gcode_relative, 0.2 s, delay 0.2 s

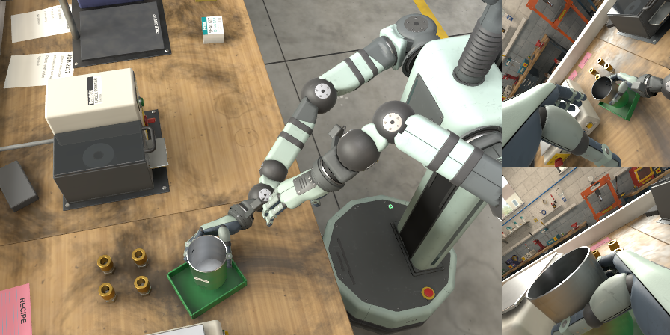R 697 210 103, 38 91 -13, 92 -39 -1, 80, tips 12 -12 102, 18 83 106, 3 80 106, -11 81 103. L 517 222 294, 0 0 -100, -100 0 0, 81, tips 13 10 103, 18 -89 104, 3 -89 105, -11 -90 102. Camera 698 665 1115, -12 -55 -82, -98 21 0

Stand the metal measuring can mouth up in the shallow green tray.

T1 G91 G1 X-0.1 Y0.0 Z-5.1 A0.0 B0.0 C0.0 S65.6
